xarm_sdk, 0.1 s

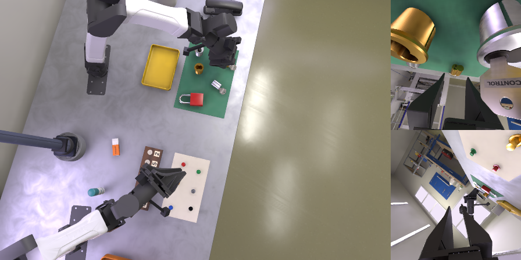R 403 -64 122, 66 73 -16, -57 35 -75, 23. L 526 351 32, 62 -13 -78, 21 98 0, 48. Camera 454 -62 1019, -2 15 -99, 100 7 -1
right.set_servo_cartesian([402.9, -64.5, 121.9, -102.1, 40.2, -49.8])
right.set_gripper_position(265)
left.set_servo_cartesian([526.4, 350.8, 32.2, 179.9, 39.0, 167.9])
left.set_gripper_position(539)

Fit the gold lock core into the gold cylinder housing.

right.set_servo_cartesian([402.9, -64.5, 121.9, -102.1, 40.2, -49.9])
right.set_gripper_position(269)
left.set_servo_cartesian([528.1, 350.6, 18.9, 179.9, 39.0, 167.9])
